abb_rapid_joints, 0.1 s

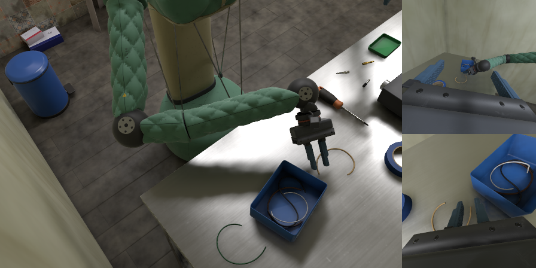R joints 60 29 -71 105 -164 90 79, 866 -60 897, 74 -18 -65, -24 -97 0, 26. L joints 26 56 -8 116 122 -50 130, 716 309 1179, 37 -93 -7, -93 -36 -11, 110. Torso joints 663. Camera 1199 -558 1869, -52 22 -83, 50 86 -8
T_ROB_R: MoveAbsJ [59.7,29.4,-71.4,105.1,-164.3,90.5,78.8], vmax, fine, tool0;
T_ROB_R: g_MoveTo 26.0;
T_ROB_L: MoveAbsJ [26.1,56.4,-8.2,116.0,122.1,-50.0,129.9], vmax, fine, tool0;
T_ROB_L: g_MoveTo 110.0;
Set_torso [662.5];

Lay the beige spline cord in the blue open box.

T_ROB_R: MoveAbsJ [60.4,29.4,-72.8,104.9,-164.0,90.2,80.6], vmax, fine, tool0;
